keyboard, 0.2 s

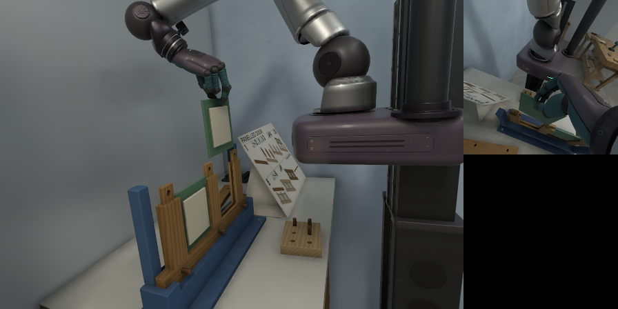R -32 -8 633, 18 93 32, 91 -3 -41, 0, tips 16 39 124, 23 54 125, 6 52 124, -10 43 56, -22 42 51. Base. Camera 377, -2 21 98, 100 9 0

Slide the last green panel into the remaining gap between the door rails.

-
